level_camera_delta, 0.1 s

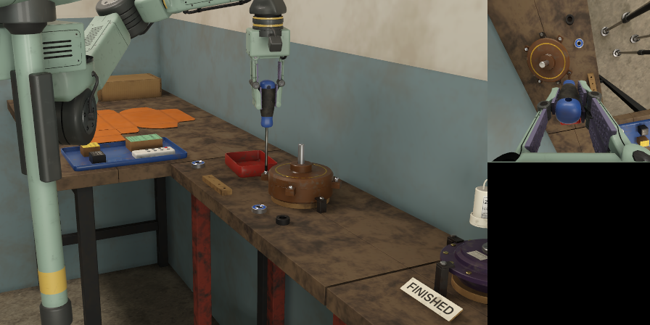R 51 264 1373, 1 100 3, -99 1 -16, 31. Base. Camera 1282, 0 28 96, 100 0 0

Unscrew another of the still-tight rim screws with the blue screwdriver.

R501501501500443500491
